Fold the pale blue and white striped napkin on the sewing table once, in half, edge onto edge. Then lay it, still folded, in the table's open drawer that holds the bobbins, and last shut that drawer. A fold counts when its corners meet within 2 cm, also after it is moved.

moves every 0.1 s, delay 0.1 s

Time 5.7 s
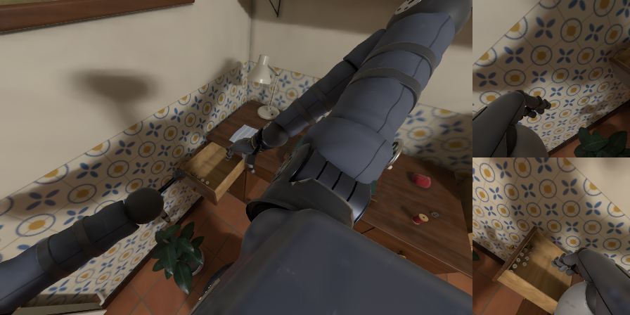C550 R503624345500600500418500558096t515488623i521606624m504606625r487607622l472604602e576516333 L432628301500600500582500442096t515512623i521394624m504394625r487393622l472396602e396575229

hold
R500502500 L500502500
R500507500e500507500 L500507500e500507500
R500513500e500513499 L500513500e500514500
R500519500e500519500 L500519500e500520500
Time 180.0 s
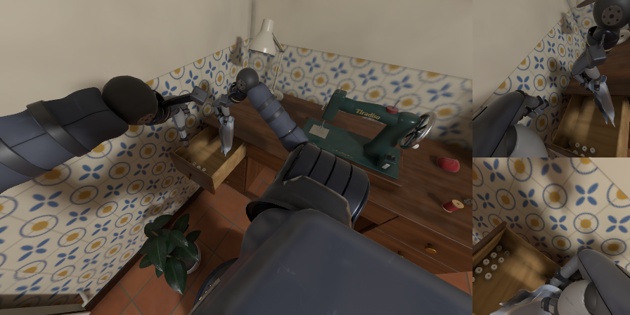C550 R484606388500600500418500558000t512537625i521550625m504552628r488548622l472549609e558602337 L462576342508597521515520403096t515512623i521394624m504394625r487393622l472396602e408537246

hold
hold
hold
hold
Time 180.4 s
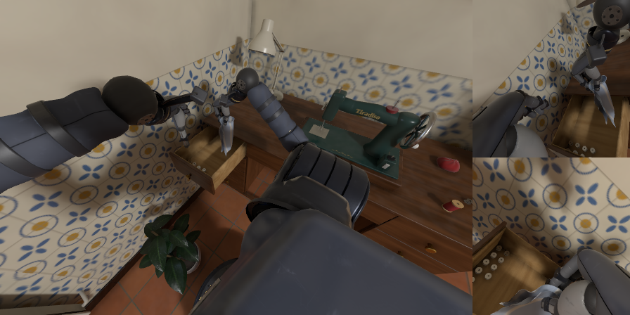C550 R484606388500600500418500558000t512537625i521550625m504552628r488548622l472549609e558602337 L462576342508597521515520403096t515512623i521394624m504394625r487393622l472396602e408537246

hold
R497505502
R493512505
R493521505
R495528504
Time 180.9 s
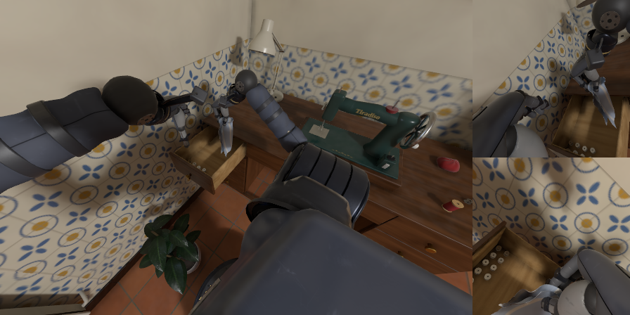C550 R483609389500600500418500558000t512537625i521550625m504552628r488548622l472549609e557603337 L462576342508597521515520403096t515512623i521394624m504394625r487393622l472396602e408537246

R497532501
R500533499
R502532498
R503528498
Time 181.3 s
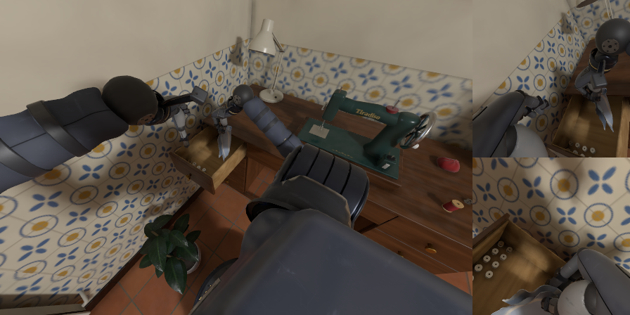C550 R482624390500600500418500558000t512537625i521550625m504552628r488548622l472549609e557609330 L462576342508597521515520403096t515512623i521394624m504394625r487393622l472396602e408537246

R504524497
R506520495
R507518495
R507518495
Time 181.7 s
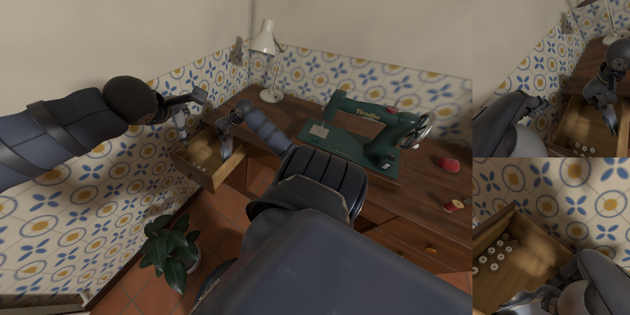C550 R484633389500600500418500558000t512537625i521550625m504552628r488548622l472549609e559612326 L462576342508597521515520403096t515512623i521394624m504394625r487393622l472396602e408537246

R506517495
R505513496
R503507497
hold
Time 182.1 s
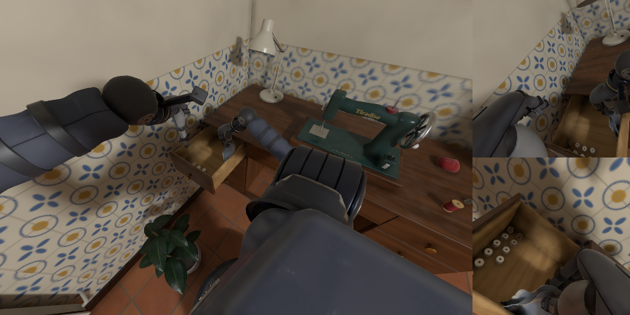C550 R486641387500600500418500558000t512537625i521550625m504552628r488548622l472549609e562614321 L462576342508597521515520403096t515512623i521394624m504394625r487393622l472396602e408537246

R500500500
hold
hold
hold
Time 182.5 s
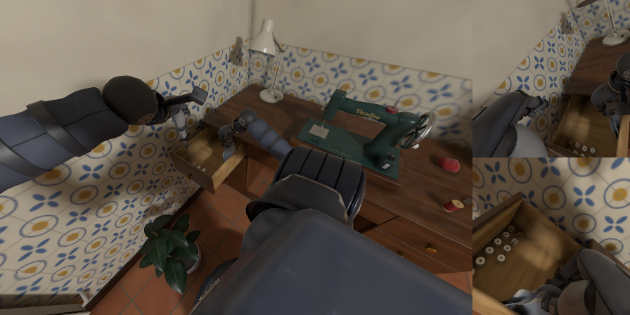C550 R487641387500600500418500558000t512537625i521550625m504552628r488548622l472549609e562614321 L462576342508597521515520403096t515512623i521394624m504394625r487393622l472396602e408537246

R500506500
R498511501
R492513505
R487512509
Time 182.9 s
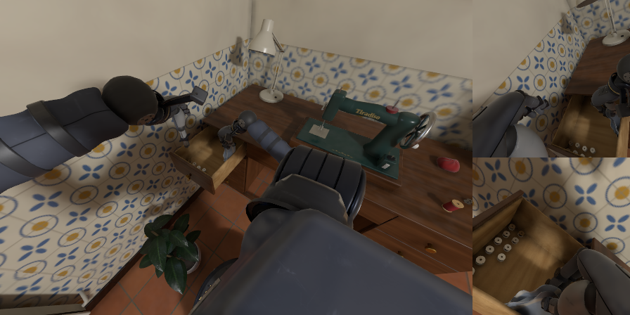C550 R486643387500600500418500558000t512537625i521550625m504552628r488548622l472549609e561615321 L462576342508597521515520403096t515512623i521394624m504394625r487393622l472396602e408537246

R483510511
R482508512
R482507513
R482508513
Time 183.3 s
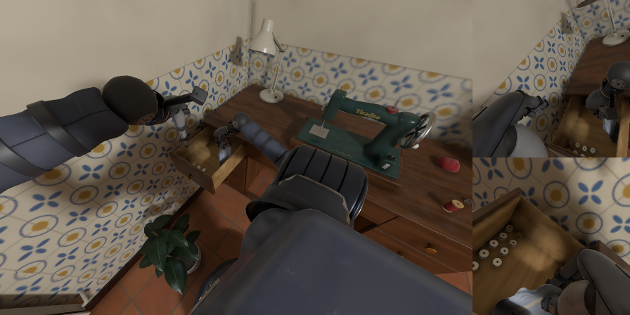C550 R480648392500600500418500558000t512537625i521550625m504552628r488548622l472549609e555615324 L462576342508597521515520403096t515512623i521394624m504394625r487393622l472396602e408537246

R482512512
R482516512
R482517512
R482518512
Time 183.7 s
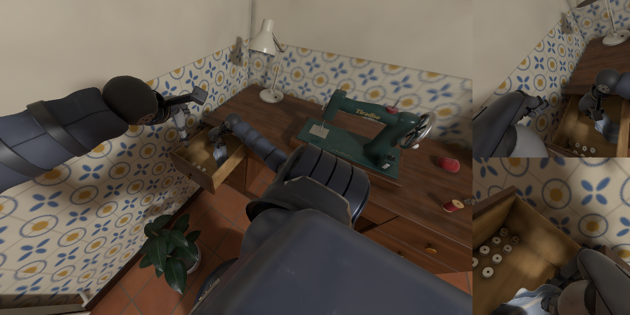C550 R471654398500600500418501558000t512537625i521550625m504552628r488548622l472549609e544616329 L462576342508597521515520403096t515512623i521394624m504394625r487393622l472396602e408537246

R483518511
R483518511
R485517511
R487517510
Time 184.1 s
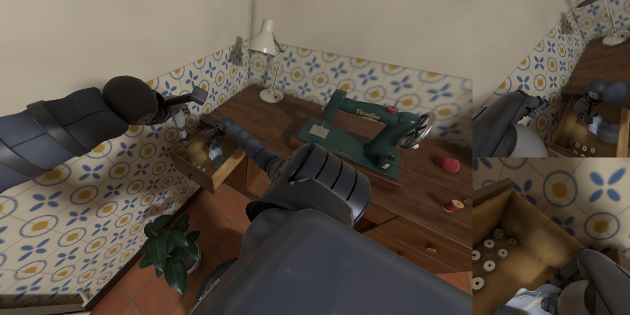C550 R463662403500600499418501558000t512537625i521550625m504552628r488548622l472549609e534616331 L462576342508597521515520403096t515512623i521394624m504394625r487393622l472396602e408537246

R488517508
R488516507
R489516507
R489516508
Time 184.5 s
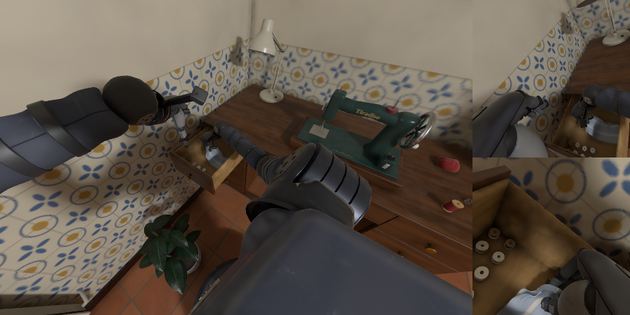C550 R458669406500600500418500558000t512537625i521550625m504552628r488548622l472549609e528615332 L462576342508597521515520403096t515512623i521394624m504394625r487393622l472396602e408537246

R490515507
R491512506
R495507503
hold
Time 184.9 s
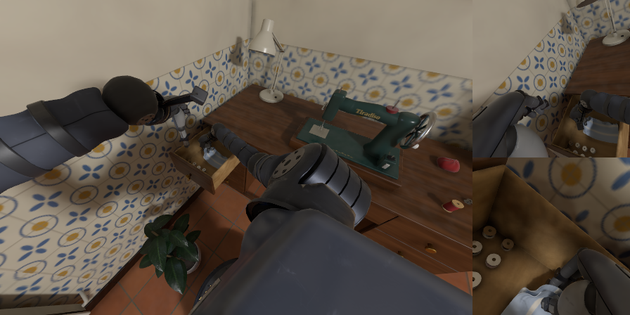C550 R454676410500600500418500558000t512537625i521550625m504552628r488548622l472549609e519613334 L462576342508597521515520403096t515512623i521394624m504394625r487393622l472396602e408537246

hold
hold
hold
R499503501
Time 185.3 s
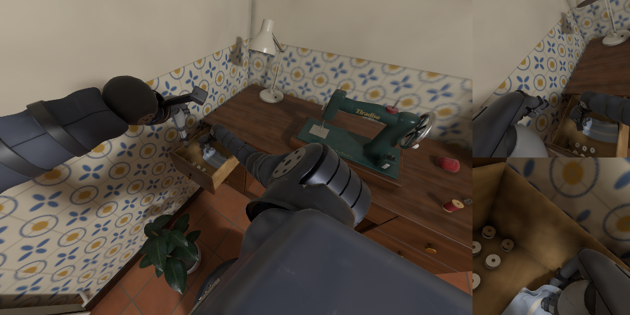C550 R454676410500600500418500558000t512537625i521550625m504552628r488548622l472549609e519613334 L462576342508597521515520403096t515512623i521394624m504394625r487393622l472396602e408537246

R498507502
R497508502
R497507502
R498505500
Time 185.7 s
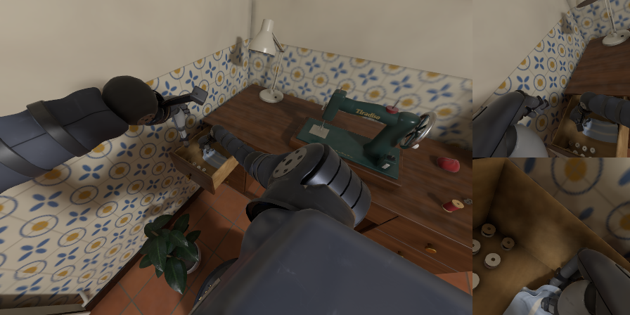C550 R453678411500600500418500558000t512537625i521550625m504552628r488548622l472549609e517612335 L462576342508597521515520403096t515512623i521394624m504394625r487393622l472396602e408537246

hold
hold
hold
Rt505521492i499489496m500491495r500501500l500502500
Rt504508497i500500499m500501497r499508500l499509501
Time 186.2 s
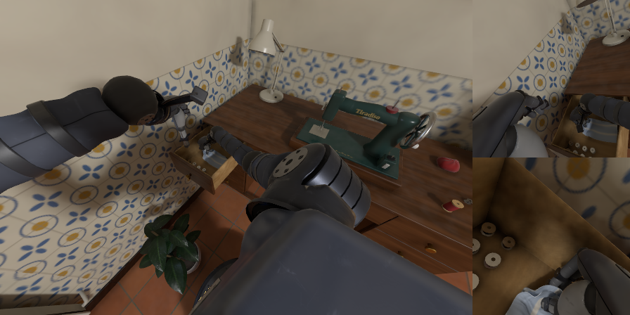C550 R453680411500600500418500558000t512537625i521550626m504552628r488548622l472549609e516612335 L462576342508597521515520403096t515512623i521394624m504394625r487393622l472396602e408537246

Rt503494499i500511500m500511498r500516500l499516501
Rt503489500i500516500m501517500r500517500l500516500
Rt501487500i500516499m501513499l501509499
Rt500493500i500508500m501505499r500506500l501506499
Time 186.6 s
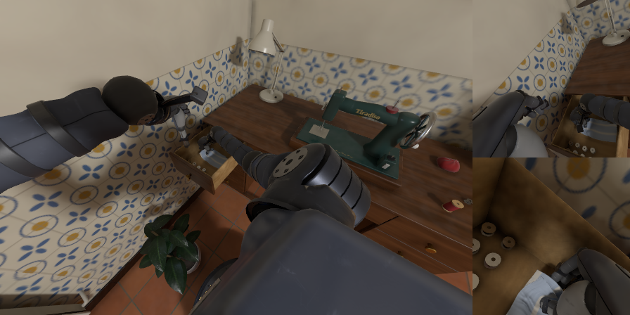C550 R453680411500600500418500558012t515533624i521559625m504562626r487562622l472564610e516612335 L462576342508597521515520403096t515512623i521394624m504394625r487393622l472396602e408537246

Rm500500499
hold
hold
hold
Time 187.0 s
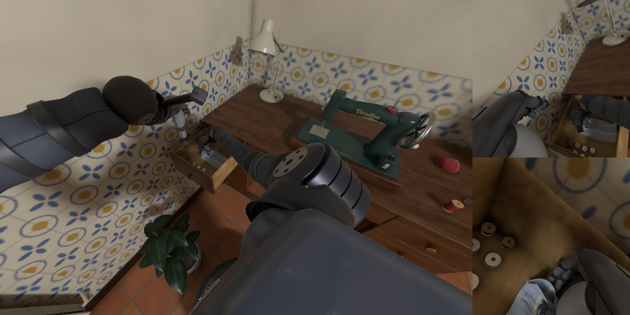C550 R453680411500600500418500558026t515526624i521567625m504568625r487568622l472570609e516612335 L462576342508597521515520403096t515512623i521394624m504394625r487393622l472396602e408537246

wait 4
R500497500
R499492501
R499487501
R500485500
R501484500
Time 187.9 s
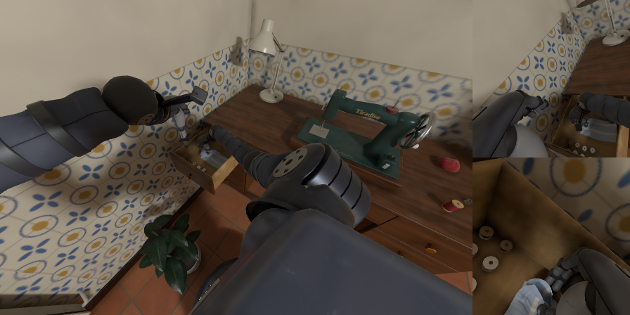C550 R452677411500600500418500558026t515526624i521567625m504568625r487568622l472570609e517611335 L462576342508597521515520403096t515512623i521394624m504394625r487393622l472396602e408537246

R502481499
R503480498
R503481497
R502487498
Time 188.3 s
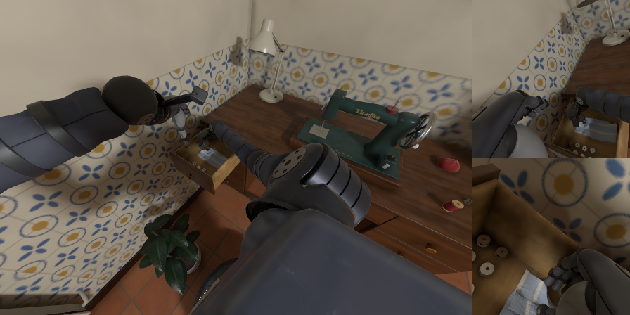C550 R453668410500600500418500558026t515526624i521567625m504568625r487568622l472570609e522612335 L462576342508597521515520403096t515512623i521394624m504394625r487393622l472396602e408537246

R501494500
R500499500
hold
hold
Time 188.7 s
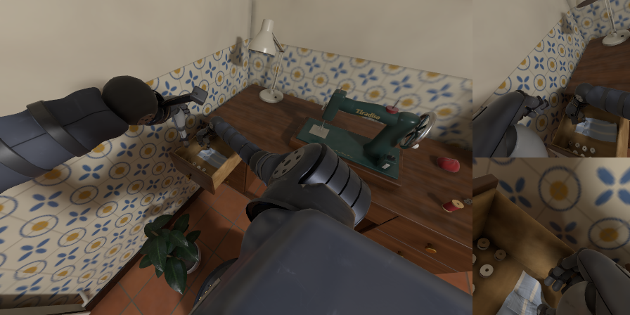C550 R454665410500600500418500558026t515526624i521567625m504568625r487568622l472570609e522612335 L462576342508597521515520403096t515512623i521394624m504394625r487393622l472396602e408537246

R505501494t500491500i500509500m500509500r500509500l500509500
R512502489t500483500i500517500m500517500r501513500l500517500
R518505485t500480500i500520500m500519500r500518500l500519500
R520507482m500513500r500514499
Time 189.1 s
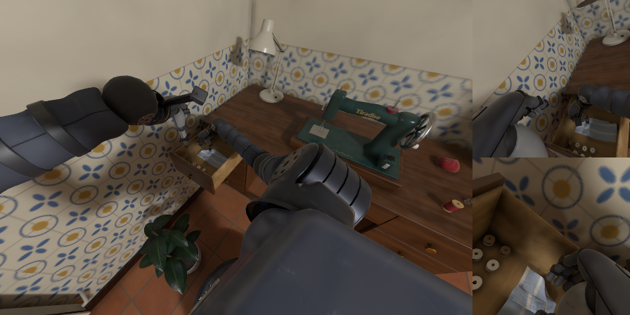C550 R457666407500600500418500558050t515515624i521580626m504580626r488578622l472583609e526614334 L462576342508597521515520403096t515512623i521394624m504394625r487393622l472396602e408537246

R519509482t500493500
R517511485l500501500
R514511488r500501500l500501500
R511509490e509506490
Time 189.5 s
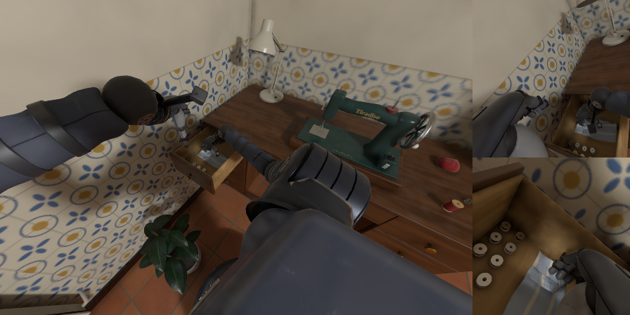C550 R465670400500600500418500558070t515504624i521589626m504589625r487589621l472591609e536618328 L462576342508597521515520403096t515512623i521394624m504394625r487393622l472396602e408537246

R506505494
hold
hold
hold
Rt500501500i501491500m500493500r500492500l496502499
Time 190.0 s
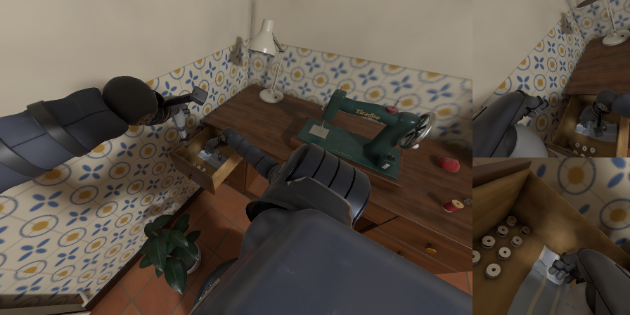C550 R467672398500600500418500558070t515504624i521589626m504589625r487590621l472591609e539620325 L462576342508597521515520403096t515512623i521394624m504394625r487393622l472396602e408537246

Rr499492500l496501500
Ri500491500m500493500r499492500l496501500
Ri500493500m500494500r500494500
Ri500493500m500494500r501494500
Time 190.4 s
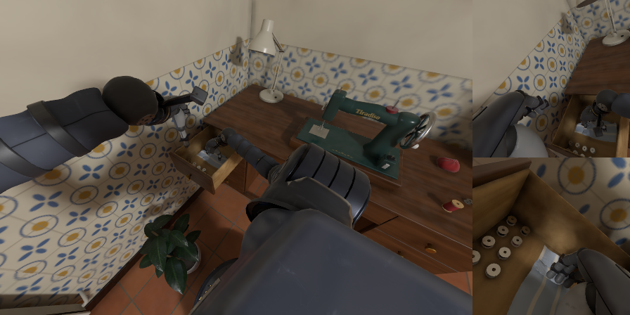C550 R467672398500600500418500558059t515505624i521578626m504580626r487580621l468591609e539619325 L462576342508597521515520403096t515512623i521394624m504394625r487393622l472396602e408537246

Ri500493500m500494500r501494500
Rm500494500r500494500
Rm500495500r500496500
hold
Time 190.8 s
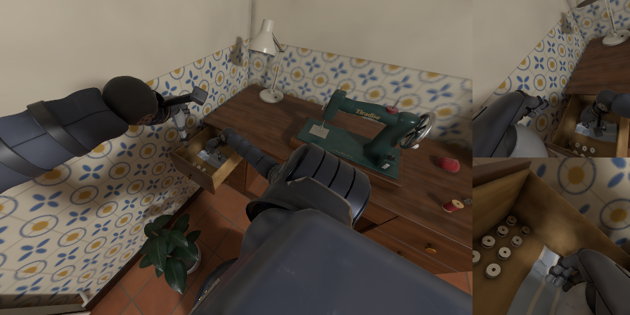C550 R467672398500600500418500558052t515505624i521572626m504573626r487573621l467592609e539619325 L462576342508597521515520403096t515512623i521394624m504394625r487393622l472396602e408537246

hold
hold
R493499503
R484497506
R477496510
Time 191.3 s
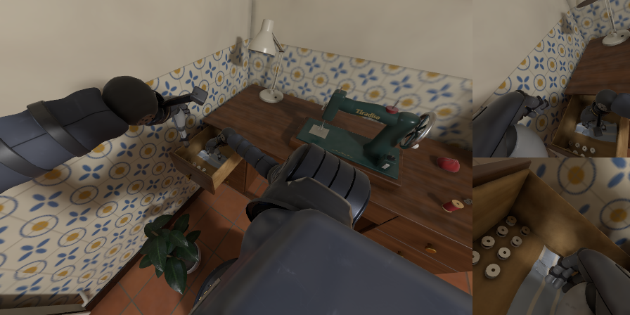C550 R466672398500600500418500558051t515505624i521571626m504572626r487572621l467592609e537619326 L462576342508597521515520403096t515512623i521394624m504394625r487393622l472396602e408537246

R474497512
R474499512
R476503511
R482509508
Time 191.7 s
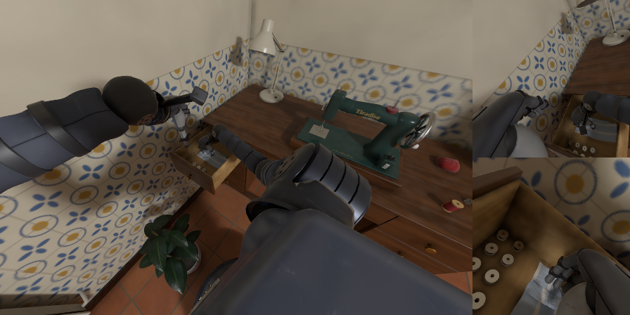C550 R455671403500600500418500558051t515505624i521571626m504572626r487572621l467592609e526617330 L462576342508597521515520403096t515512623i521394624m504394625r487393622l472396602e408537246

R488514505
R495516503
R499515501
R500509500
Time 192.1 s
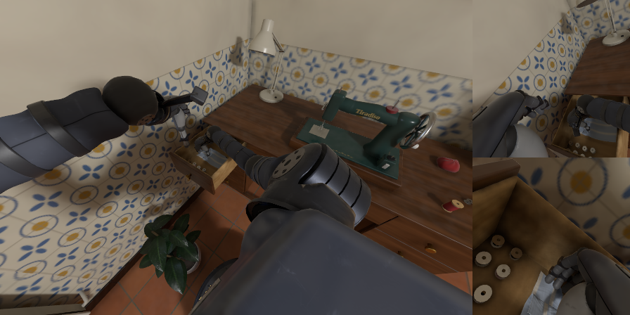C550 R450678406500600500418500558051t515505624i521571626m504572626r487572621l467592609e517614332 L462576342508597521515520403096t515512623i521394624m504394625r487393622l472396602e408537246

hold
hold
hold
R501503500
R501507500
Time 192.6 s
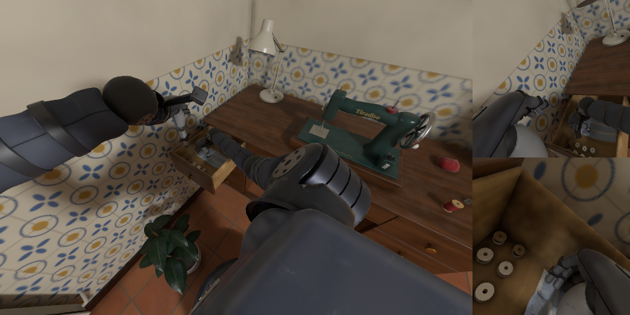C550 R450679406500600500418500558051t515505624i521571626m504572626r487572621l467592609e517614332 L462576342508597521515520403096t515512623i521394624m504394625r487393622l472396602e408537246

R500507500
R499505499
R499504499
R500504500
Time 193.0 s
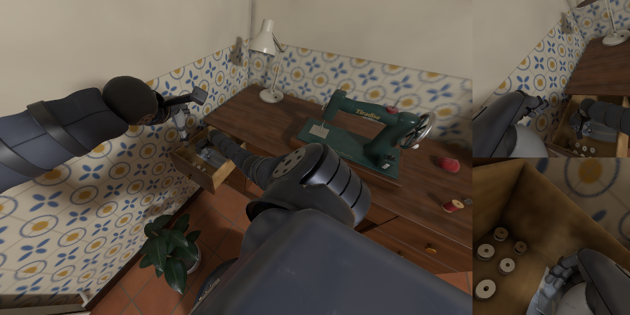C550 R450682406500600500418500558051t515505624i521571626m504572626r487572621l467592609e516614332 L462576342508597521515520403096t515512623i521394624m504394625r487393622l472396602e408537246

hold
hold
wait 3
R500501500499500499500
R500500500499500498500
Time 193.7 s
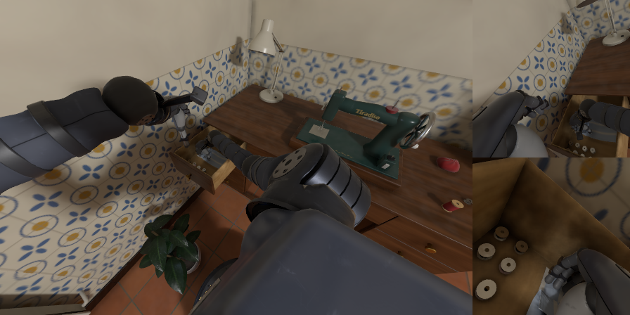C550 R450682406500600500418500558051t515505624i521571626m504571625r487572621l467592609e515614332 L462576342508597521515520403096t515512623i521394624m504394625r487393622l472396602e408537247

hold
hold
Rt502511500l503503499
Rt502515501l500496501
